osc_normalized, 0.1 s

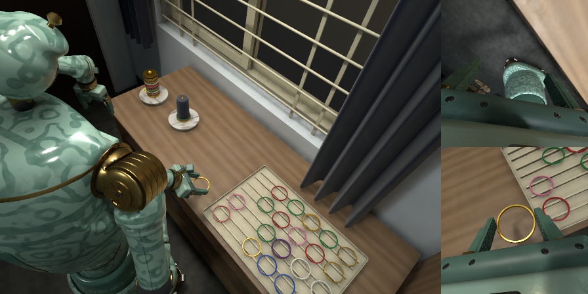R 323 -251 112, 57 -46 -68, -62 -79 1, 67. L 423 280 165, 1 0 -100, 17 -98 0, 110. Base. Camera -132 -501 980, 58 23 -78, 42 -90 5

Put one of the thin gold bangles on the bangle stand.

[0.106, 0.103, 0.037, 0.004, 0.001, 0.109, -0.15, 0.000, 0.000, 0.000, 0.000, 0.000, 0.000, -1.00, 0.000, 0.000, 0.000]
